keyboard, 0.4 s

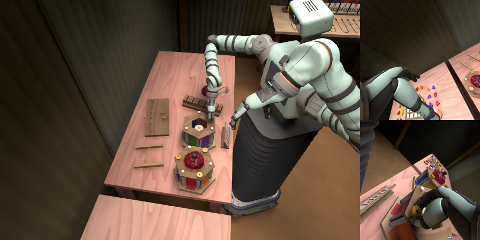R 147 964 856, 1 100 2, -24 2 -97, 19, tips 12 23 104, 20 55 105, 6 55 105. L 172 459 393, 0 100 0, 97 0 24, 81, tips 13 10 103, 18 -89 104, 3 -90 105. Base. Camera 1987, -3 76 66, 100 3 0

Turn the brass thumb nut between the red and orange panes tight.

R> e48 x15 L> w1
